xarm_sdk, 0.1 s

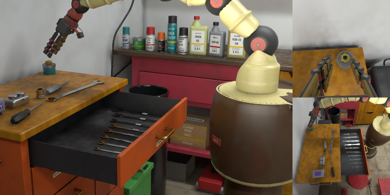R 716 -683 255, 44 -40 -81, -70 -71 -3, 48. Camera 980 1195 602, -35 -89 -30, -93 37 1
arm.set_servo_cartesian([715.9, -683.1, 255.2, -177.7, -36.2, -46.2])
arm.set_gripper_position(306)

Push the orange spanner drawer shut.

arm.set_servo_cartesian([698.9, -629.7, 265.8, -177.9, -34.9, -46.1])
